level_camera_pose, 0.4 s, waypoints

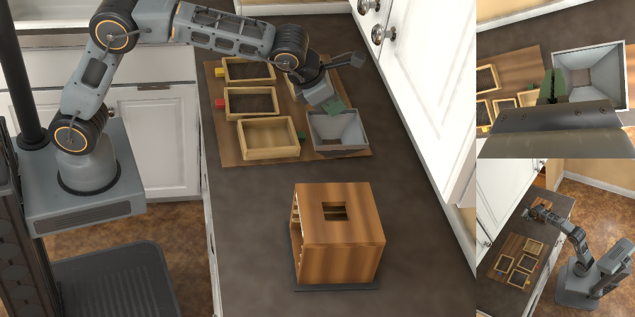R 234 809 984, 61 79 5, 8 0 -100, 3. Base. Camera 1043, 2 70 71, 100 -3 0
R559702496561579505508500400003 B500500500

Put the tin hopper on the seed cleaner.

R555697467561579503506499400000
